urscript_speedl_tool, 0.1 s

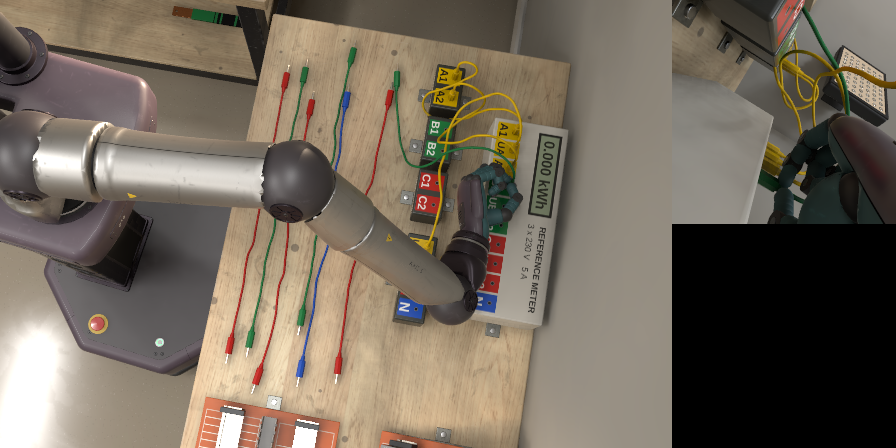R 265 1304 336, 84 18 51, -52 5 85, 0, tips 17 37 106, 20 53 109, 6 44 70, -10 41 62, -21 40 56. Base. Camera 1435, -1 98 20, 100 2 0

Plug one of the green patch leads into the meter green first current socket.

speedl(in_tool([-0.006, 0.003, -0.008, 0.00, 0.00, 0.00]), a=5)
rq_move(255)
set_thumb([-0.009, -0.066, 0.030])
set_index([-0.014, 0.081, 0.024])
set_middle([0.000, 0.000, 0.023])
set_ring([0.001, -0.003, 0.015])
set_little([-0.006, 0.001, 0.015])
set_base([0.000, 0.000, 0.00])
